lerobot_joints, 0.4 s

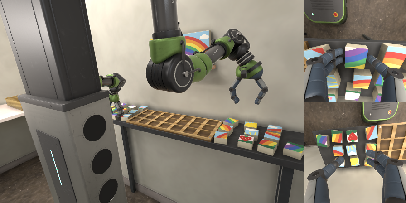R joints 14 -6 113 -38 -94 -112, 405 -374 180, -1 0 -100, 0 100 0, 53, tips 0 -36 145, 12 35 146, -12 35 146. L joints 15 -13 93 -40 -71 -99, 363 368 28, 0 0 -100, 7 100 0, 57, tips 0 38 145, 12 -37 146, -12 -37 146. Torso joints 816. Base. Camera -329 -454 408, 77 57 -29, 57 -82 -10
{"right_j1.pos": 14.4, "right_j2.pos": -6.3, "right_j3.pos": 113.3, "right_j4.pos": -38.5, "right_j5.pos": -94.3, "right_j6.pos": -112.0, "right_grip.pos": 42, "right_thumb_x.pos": 0.0, "right_thumb_y.pos": -35.9, "right_thumb_z.pos": 145.1, "right_index_x.pos": 11.5, "right_index_y.pos": 34.6, "right_index_z.pos": 146.5, "right_middle_x.pos": -11.5, "right_middle_y.pos": 34.6, "right_middle_z.pos": 146.5, "left_j1.pos": 15.5, "left_j2.pos": -12.5, "left_j3.pos": 93.3, "left_j4.pos": -39.9, "left_j5.pos": -70.5, "left_j6.pos": -99.3, "left_grip.pos": 45, "left_thumb_x.pos": 0.0, "left_thumb_y.pos": 37.6, "left_thumb_z.pos": 145.1, "left_index_x.pos": 11.5, "left_index_y.pos": -36.6, "left_index_z.pos": 146.4, "left_middle_x.pos": -11.5, "left_middle_y.pos": -36.6, "left_middle_z.pos": 146.4, "t1.pos": 815.9, "forward.pos": 0.0, "left.pos": 0.0, "turn_left.pos": 0.0}

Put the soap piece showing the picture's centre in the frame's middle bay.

{"right_j1.pos": 14.4, "right_j2.pos": -6.3, "right_j3.pos": 113.2, "right_j4.pos": -38.5, "right_j5.pos": -94.3, "right_j6.pos": -112.0, "right_grip.pos": 43, "right_thumb_x.pos": 0.0, "right_thumb_y.pos": -36.5, "right_thumb_z.pos": 144.9, "right_index_x.pos": 11.5, "right_index_y.pos": 35.5, "right_index_z.pos": 146.4, "right_middle_x.pos": -11.5, "right_middle_y.pos": 35.5, "right_middle_z.pos": 146.4, "left_j1.pos": 15.4, "left_j2.pos": -12.6, "left_j3.pos": 93.4, "left_j4.pos": -39.9, "left_j5.pos": -70.6, "left_j6.pos": -99.2, "left_grip.pos": 38, "left_thumb_x.pos": 0.0, "left_thumb_y.pos": 33.1, "left_thumb_z.pos": 145.2, "left_index_x.pos": 11.5, "left_index_y.pos": -32.1, "left_index_z.pos": 146.4, "left_middle_x.pos": -11.5, "left_middle_y.pos": -32.1, "left_middle_z.pos": 146.4, "t1.pos": 815.9, "forward.pos": 0.1, "left.pos": 0.0, "turn_left.pos": 0.0}
